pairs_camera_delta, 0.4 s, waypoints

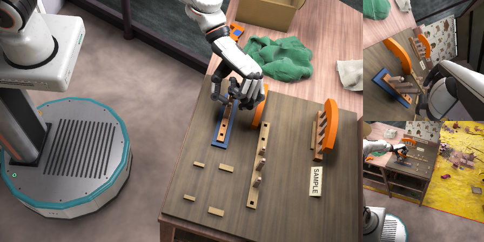R 141 -34 888, -18 92 35, 93 28 -24, 14, tips 24 42 155, 25 91 156, 9 63 101, -14 58 88, -31 56 80. Base. Camera 838, 5 -53 -84

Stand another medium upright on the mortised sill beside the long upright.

position x=+69 y=+124 z=-65 rotation rx=+0.5 ry=-3.2 rz=-2.4 grip=-1 thumb thumb_x=+0 thumb_y=+0 thumb_z=+0 index index_x=+0 index_y=+0 index_z=+0 middle middle_x=+0 middle_y=-1 middle_z=+4 ring ring_x=+0 ring_y=-1 ring_z=+6 little little_x=+1 little_y=-1 little_z=+4 | base forward=+0 left=+0 turn_left=+0.0
